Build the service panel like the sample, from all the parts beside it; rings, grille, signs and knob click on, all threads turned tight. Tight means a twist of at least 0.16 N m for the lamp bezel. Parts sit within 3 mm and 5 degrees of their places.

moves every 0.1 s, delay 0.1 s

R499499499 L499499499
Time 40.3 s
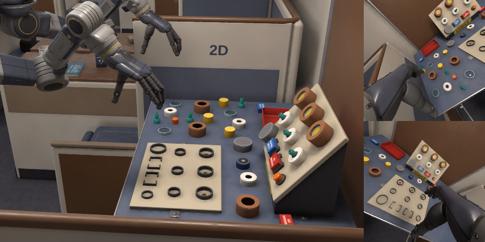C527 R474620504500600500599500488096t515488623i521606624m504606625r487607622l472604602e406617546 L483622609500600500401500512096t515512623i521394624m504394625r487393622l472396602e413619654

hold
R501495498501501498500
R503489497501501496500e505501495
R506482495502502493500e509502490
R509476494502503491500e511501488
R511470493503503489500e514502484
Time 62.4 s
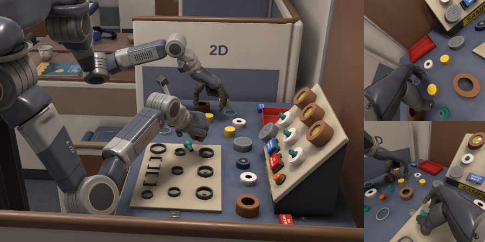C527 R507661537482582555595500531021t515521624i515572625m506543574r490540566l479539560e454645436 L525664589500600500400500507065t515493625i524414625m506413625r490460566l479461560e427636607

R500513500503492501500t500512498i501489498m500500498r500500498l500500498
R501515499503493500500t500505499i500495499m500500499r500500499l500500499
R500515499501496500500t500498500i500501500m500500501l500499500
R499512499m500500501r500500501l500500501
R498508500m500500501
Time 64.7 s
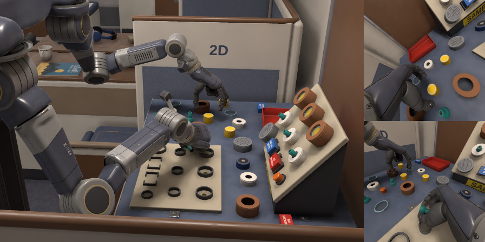C527 R507671538476580555592500540009t515529624i516562625m507544570r490540562l479539556e452647435 L525664589500600500400500507065t515493625i524414625m506413625r490460566l479461560e427636607

Rm500500497r500500497l500500498
hold
R499498499m500500497r500501497l500501498
R498490498499500499500
R497482495497499498500e508494496
R495485489493498494500m500501498r499501499l500501499e508493494
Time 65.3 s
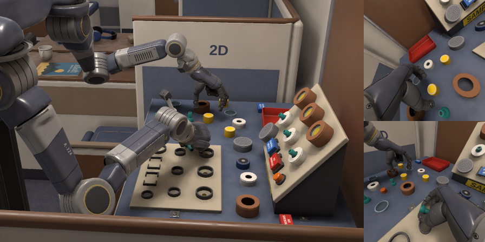C527 R507669537477580555592500540009t515529624i516562625m507544565r491541557l479540553e452646434 L525664589500600500400500507065t515493625i524414625m506413625r490460566l479461560e427636607

R493491485488497490500
R492494483486496489500
R491496484485496489500m500501499r500502499l500501499
R491497485485496488500
R492498485485496488500
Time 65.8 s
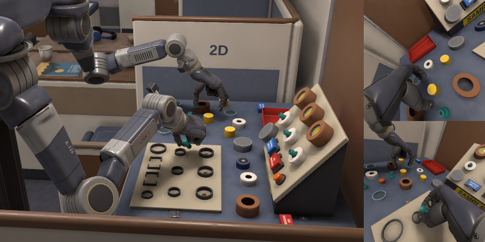C527 R504664530488593535589494546010t515529624i516562625m507545563r490542556l478541552e455644431 L525664589500600500400500507065t515493625i524414625m506413625r490460566l479461560e427636607

R492499486485496488500
R492499487485496488500
R492499487485496489500e509492497
R492499487485496489500
R492500487485496488500
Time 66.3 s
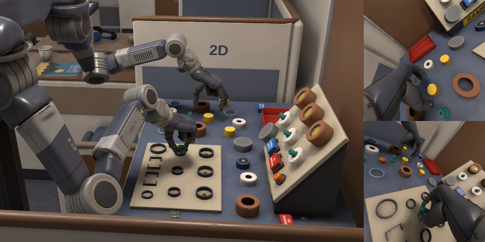C527 R501664521509599508583488555010t515529624i516562625m507545563r490543556l478542551e457641430 L525664589500600500400500507065t515493625i524414625m506413625r490460566l479461560e427636607

R492500488485496488500
R492500488485496489500
R492500488485496489500
R492501487485496488500
R492501487486496488500
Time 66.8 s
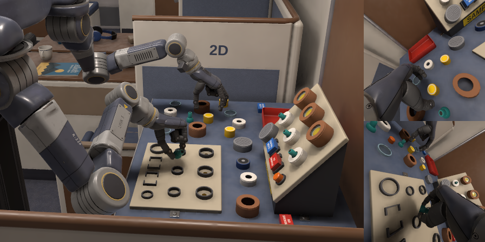C527 R498664514531593481576488564010t515529624i516562625m507545563r490543556l478542551e461639430 L525664589500600500400500507065t515493625i524414625m506413625r490460566l479461560e427636607

R492501486486496489500e509492500
R493501486485496489500
R493502486485496488500
R492502485485496488500
R491502484485496489500
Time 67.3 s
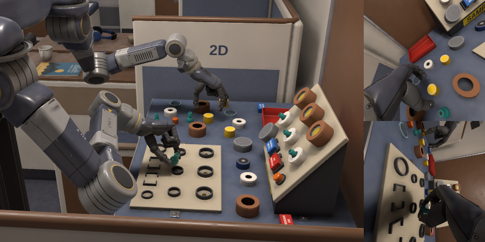C527 R496664506553576461568491573010t515529624i516562625m507545563r490543556l478542551e464635429 L525664589500600500400500507065t515493625i524414625m506413625r490460566l479461560e427636607

R491503484485497489500
R492504483485497488500
R492505482486496489500
R492507481489497492500
R493509483493499494500
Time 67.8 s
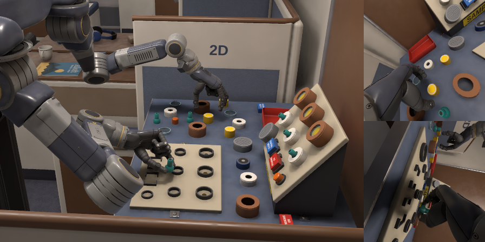C527 R492665496570549448561498580010t515529624i516562625m507545563r490543556l478542551e468632430 L525664589500600500400500507065t515493625i524414625m506413625r490460566l479461560e427636607

R495509489
R497508496499500500500
R499505499
hold
hold
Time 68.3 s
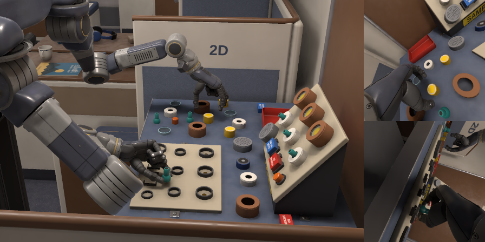C527 R491669492573542446560500580010t515529624i516562625m507545563r490543556l478542551e467632428 L525664589500600500400500507065t515493625i524414625m506413625r490460566l479461560e427636607

hold
R498503498
R498507498e501499501
R499507498
R499506499
R499504499t503516495
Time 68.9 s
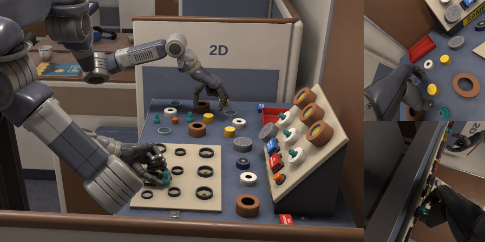C527 R490672491573542446560500580010t515529624i516562625m507545563r490543556l478542551e468631428 L525664589500600500400500507065t515493625i524414625m506413625r490460566l479461560e427636607

R499503499
hold
hold
Rt502512497i502488496
R499500499t501504499i501496499
Rt500499500i500501500
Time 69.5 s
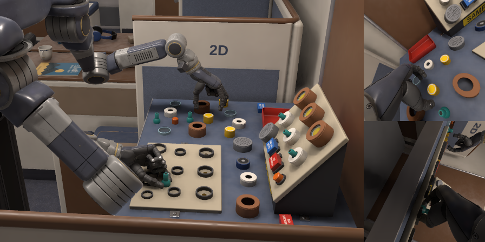C527 R490673491573542446560500580011t515528624i515563625m507545563r490543556l478542551e467632428 L525664589500600500400500507065t515493625i524414625m506413625r490460566l479461560e427636607

Rt500498500i500502500
Rt500497500i500503500
R499499500t500496500i500504500
R497495501t501492500i500510500m500498503r500498504l501498502
R494491503i500511500m500499506r500499503l500499503
R491487506t501497500i500506500r500498507l501498506e495507503
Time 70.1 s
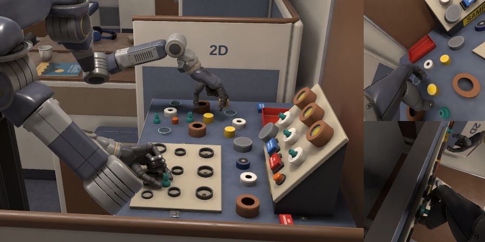C527 R490672492573542446560500580021t515522624i515570625m507544564r490542558l478541552e467632429 L525664589500600500400500507065t515493625i524414625m506413625r490460566l479461560e427636607

R490484506501500500500i500501500m500500506r500500504l500499503e489512501
R493484503505501504500t500501500m499500506r500499503e490508495
R498486500509503508500r500500502l500500502
R501489498511504511500m500500503
R501491498513504512500r500500502
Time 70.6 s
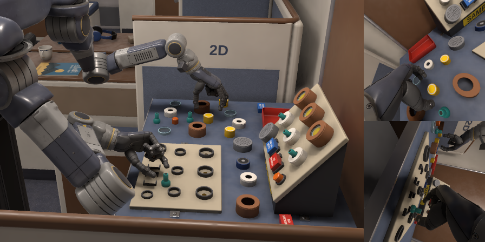C527 R487665494567553448562498578024t515520624i515574625m506544573r490541563l478540557e463635428 L525664589500600500400500507065t515493625i524414625m506413625r490460566l479461560e427636607

R501492498513504513500r500500502l500500502
R502492498513505513500
R502492498513505513500r500499501
R502493497513504512500l501499501
R502493497513504512500
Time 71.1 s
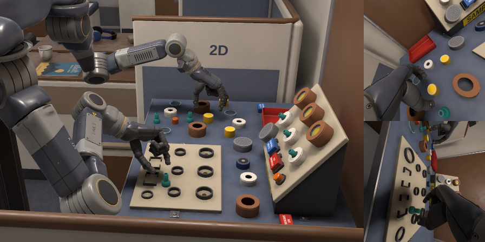C527 R487661494546579460569496572024t515520624i515574625m507544574r490540566l478540559e457637420 L525664589500600500400500507065t515493625i524414625m506413625r490460566l479461560e427636607

R502493496513504513500
R503494496513504513500
R503494496513505512500
R504495495513505512500
R505496495513504513500
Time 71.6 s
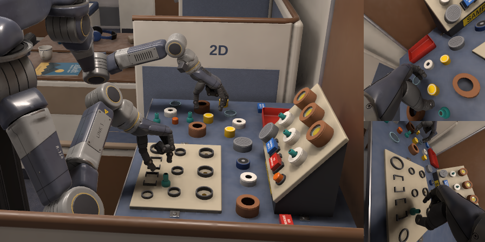C527 R488659493523595479576496565024t515520624i515574625m507544574r490540566l479539560e450640415 L525664589500600500400500507065t515493625i524414625m506413625r490460566l479461560e427636607

R506498494513504513500e487502491
R506499494513504512500e487501492
R507500493510503509500
R506500494506502506500
hold
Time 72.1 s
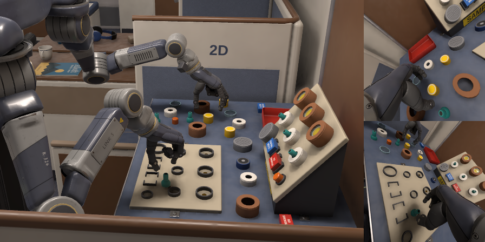C527 R491658491501600499581500559024t515520624i515574625m507544574r490540566l479539560e442641410 L525664589500600500400500507065t515493625i524414625m506413625r490460566l479461560e427636607

hold
hold
Rt500499501i500501501m500500501
Rt499492502i501509502m499501512
Rt499481502i504518502m498511533
Rt500473499i505526499m499541547
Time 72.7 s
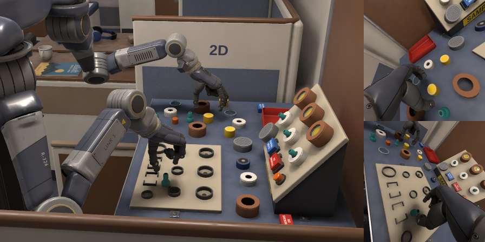C527 R492658490500600500581500559031t515516625i516579627m506543581r490540566l479539560e442641410 L525664589500600500400500507065t515493625i524414625m506413625r490460566l479461560e427636607

Rt500476497i506523497m500555539
Ri505514497m502550518
Rt500493498m502528502
Rm501512499
hold
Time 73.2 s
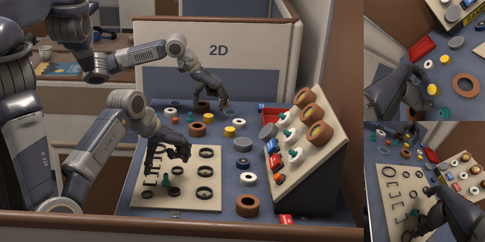C527 R492658490500600500581500559096t515489623i523605624m506603625r490540566l479539560e442641410 L525664589500600500400500507065t515493625i524414625m506413625r490460566l479461560e427636607

hold
R499507498t500511501i500492501m500493500
R498515498t500517501i500486501m500488500
R498516499t500516501i500486500m500488500
R499513499500500499500t500513500i500489500m500488500
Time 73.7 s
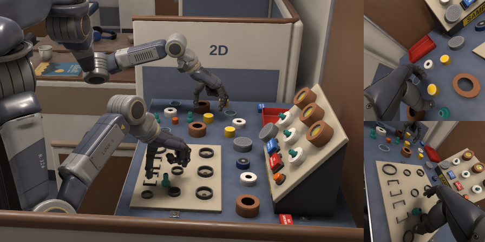C527 R492663490500600500581500559081t515500624i523594626m507597625r490540566l479539560e439642410 L525664589500600500400500507065t515493625i524414625m506413625r490460566l479461560e427636607

R499509499t500514500i500488500m500488500
R499505499t500514500i500487500m500488500
Rt500513500i500488500m500488500
Rt500510500i500488500m500488500
Rt500508500i500488500m500488500
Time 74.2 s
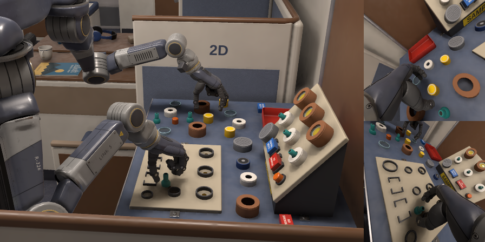C527 R492666490501600500581500559043t515520624i523576625m506579625r490540566l479539560e435643410 L525664589500600500400500507065t515493625i524414625m506413625r490460566l479461560e427636607

Rt500507500i500495500m500488500
Rt500502500i500495500m500495500
Rt500503500i500497500m500495500
R499500500t500510500i500489500m500490500
R499501500t500503499i500499499m500497499l500500499
